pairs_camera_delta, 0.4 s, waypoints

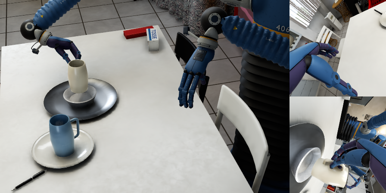R -305 -122 2017, 42 87 -27, 88 -31 37, 0, tips 15 38 144, 23 57 142, 5 48 143, -10 49 138. L 158 -14 1551, 4 82 57, 53 -50 68, 116, tips 15 27 139, 23 -111 142, 6 -111 142, -10 -112 137. Camera 1894, -4 -82 -57

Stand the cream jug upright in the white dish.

R: position x=-3 y=+0 z=+0 rotation rx=-0.6 ry=+0.6 rz=+0.3 grip=-1 thumb thumb_x=+3 thumb_y=+26 thumb_z=-5 index index_x=-2 index_y=-17 index_z=-7 middle middle_x=+0 middle_y=-12 middle_z=-8 ring ring_x=+0 ring_y=-3 ring_z=-2 | L: position x=+0 y=+0 z=+0
